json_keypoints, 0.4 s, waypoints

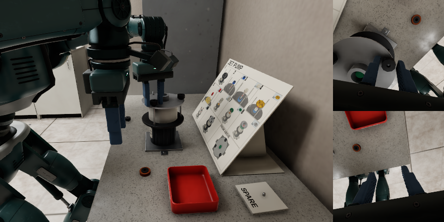R 392 -266 217, 0 1 -100, 1 -100 -1, 50. L 461 -20 180, 0 0 -100, -92 -40 0, 33. Base. Camera 462 -614 404, 6 92 -40, 100 -6 0
{"right": {"points": [392.3, -267.3, 336.7, 391.8, -231.3, 217.1, 392.8, -301.2, 216.4]}, "left": {"points": [460.8, -19.8, 300.3, 437.0, -30.0, 180.2, 485.3, -9.1, 180.4]}, "base": [0.0, 0.0, 0.000]}

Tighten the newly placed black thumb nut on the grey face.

{"right": {"points": [392.3, -267.4, 336.7, 391.8, -231.3, 217.0, 392.8, -301.3, 216.3]}, "left": {"points": [461.2, -19.9, 300.0, 454.7, -45.0, 179.9, 467.5, 6.1, 180.1]}, "base": [0.1, 0.0, 0.000]}
